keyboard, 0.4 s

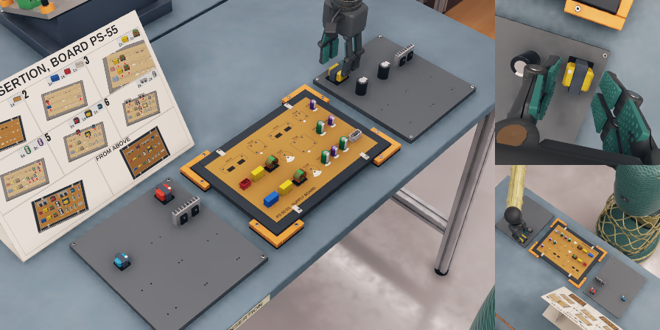R 205 1035 1307, 0 100 0, -70 0 71, 50. Camera 1102, 0 72 69, 100 0 0

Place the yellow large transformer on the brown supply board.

> a1 f12
